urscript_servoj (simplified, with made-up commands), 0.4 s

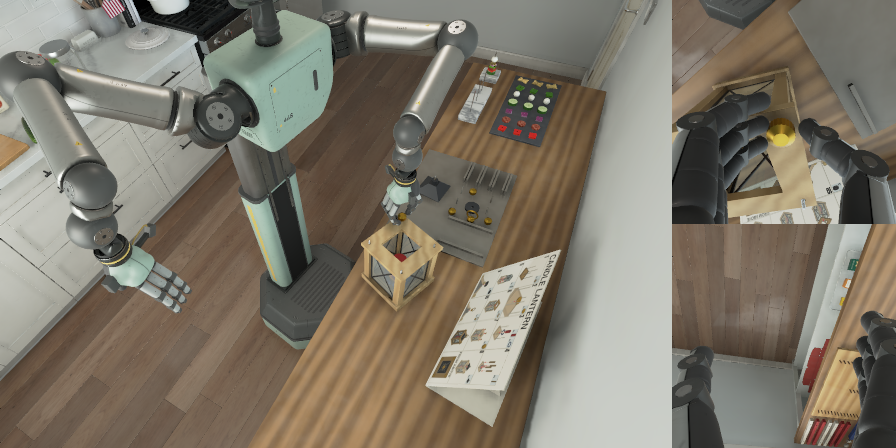R joints 40 138 -50 121 -71 30 67, 201 -593 424, 1 0 -100, 91 41 1, 126, tips 0 -75 145, 23 74 147, 0 74 147, -23 74 147. L joints 99 18 -112 110 -70 2 61, 446 49 221, 1 0 -100, 50 86 1, 26, tips 0 23 145, 23 -21 147, 0 -21 147, -23 -22 146. Torso joints 931. Base. Camera 810 -639 1188, -41 44 -80, 78 62 -6
right: servoj([0.7041, 2.4136, -0.8682, 2.1165, -1.2454, 0.5244, 1.1701])
right: rq_move(0)
right: set_thumb([0.000, -0.075, 0.145])
right: set_index([0.023, 0.074, 0.147])
right: set_middle([0.000, 0.074, 0.147])
right: set_ring([-0.023, 0.074, 0.147])
left: servoj([1.7347, 0.3083, -1.9475, 1.9188, -1.2140, 0.0270, 1.0619])
left: rq_move(202)
left: set_thumb([0.000, 0.023, 0.145])
left: set_index([0.023, -0.021, 0.147])
left: set_middle([0.000, -0.021, 0.147])
left: set_ring([-0.023, -0.022, 0.146])
set_torso([0.931])
set_base([0.000, 0.000, 0.0000])

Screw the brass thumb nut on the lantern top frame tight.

right: servoj([0.7049, 2.4118, -0.8700, 2.1178, -1.2443, 0.5217, 1.1717])
left: servoj([1.7232, 0.2903, -1.9391, 1.9094, -1.2202, 0.0266, 1.9855])
left: rq_move(201)
left: set_thumb([0.000, 0.024, 0.145])
left: set_index([0.023, -0.020, 0.146])
left: set_ring([-0.023, -0.023, 0.146])
set_torso([0.932])
set_base([0.000, 0.000, 0.0002])
